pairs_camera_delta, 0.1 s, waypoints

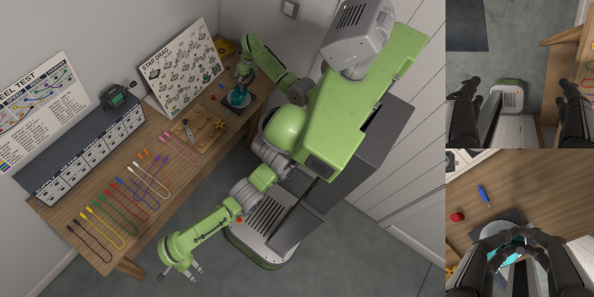R 106 -329 1569, -5 47 88, 89 -38 25, 0, tips 18 -7 144, 18 5 142, -18 15 147, -18 -14 147. L -146 391 1096, -5 46 89, -79 -57 25, 126, tips 18 74 147, 18 -74 147, -18 -74 147, -18 74 147. Base. Camera 1309, 4 -47 -88

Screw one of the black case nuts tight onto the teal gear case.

R: position x=+0 y=-1 z=-1 rotation rx=-0.1 ry=+1.0 rz=+1.8 thumb thumb_x=+0 thumb_y=-5 thumb_z=+2 index index_x=+0 index_y=+7 index_z=+3 middle middle_x=+0 middle_y=-6 middle_z=-2 ring ring_x=+0 ring_y=+5 ring_z=-2 | L: position x=+0 y=+0 z=+0 rotation rx=-0.5 ry=+0.5 rz=+0.4 | base forward=+1 left=+0 turn_left=+0.0
